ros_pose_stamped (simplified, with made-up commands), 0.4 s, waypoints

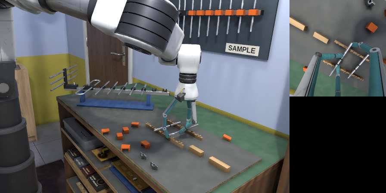R 517 -373 44, 0 0 -100, 2 100 0, 74, tips 0 15 189, 49 29 200, -49 29 200. Base. Camera -85 -903 453, 59 75 -32, 79 -61 2
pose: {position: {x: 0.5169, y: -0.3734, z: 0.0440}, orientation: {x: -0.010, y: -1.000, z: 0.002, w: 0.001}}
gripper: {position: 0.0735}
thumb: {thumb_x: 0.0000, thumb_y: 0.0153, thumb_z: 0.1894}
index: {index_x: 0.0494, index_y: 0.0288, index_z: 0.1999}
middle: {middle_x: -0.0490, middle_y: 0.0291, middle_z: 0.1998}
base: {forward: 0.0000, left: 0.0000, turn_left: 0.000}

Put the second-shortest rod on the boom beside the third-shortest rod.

pose: {position: {x: 0.5876, y: -0.2373, z: 0.0992}, orientation: {x: 0.170, y: -0.985, z: 0.000, w: 0.002}}
gripper: {position: 0.0585}
thumb: {thumb_x: 0.0000, thumb_y: 0.0234, thumb_z: 0.1851}
index: {index_x: 0.0442, index_y: 0.0204, index_z: 0.1998}
middle: {middle_x: -0.0437, middle_y: 0.0207, middle_z: 0.1997}
